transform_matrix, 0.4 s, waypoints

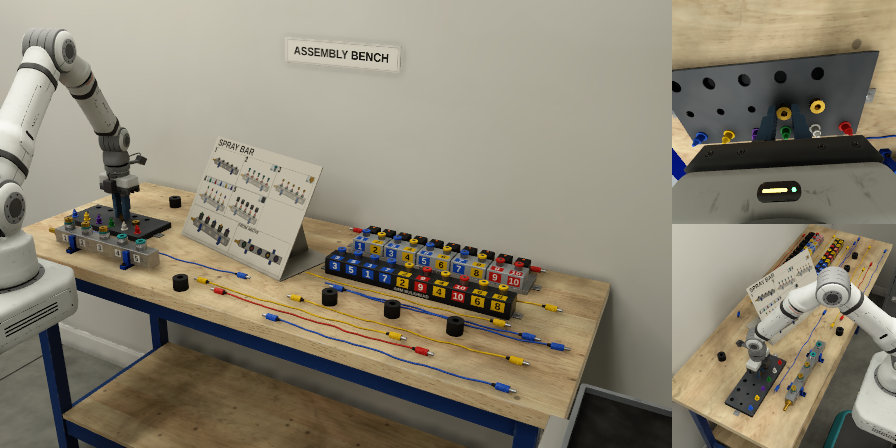R 578 177 41, -1 0 -100, -1 -100 0, 20. Base. Camera -716 -1198 741, 82 43 -38, 47 -88 1
matrix: 1.000 -0.015 -0.006 0.578 -0.015 -1.000 -0.002 0.177 -0.006 0.002 -1.000 0.041; gripper: 0.020
base: 0.000 0.000 0.000

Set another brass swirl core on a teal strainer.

matrix: 1.000 -0.015 -0.006 0.531 -0.015 -1.000 -0.002 0.129 -0.006 0.002 -1.000 0.077; gripper: 0.010
